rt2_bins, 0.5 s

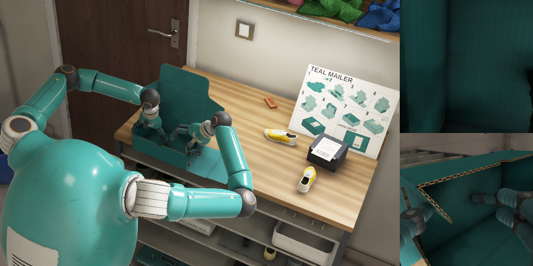R 485 -95 969, 4 65 -76, -1 76 65, 66, tips 0 -43 145, 12 40 146, -12 40 147. L 526 65 906, 22 12 -97, 1 -99 -12, 126, tips 0 75 146, 12 -74 147, -12 -73 146. Base. Camera -824 -768 2261, 70 32 -64, 46 -89 6

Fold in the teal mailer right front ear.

0 108 149 127 128 128 128 129 128 129 128 128 128 128 128 128 128 128 128 128 128 128 128 0 128 129 127 128 128 128 128 128 129 128 128 128
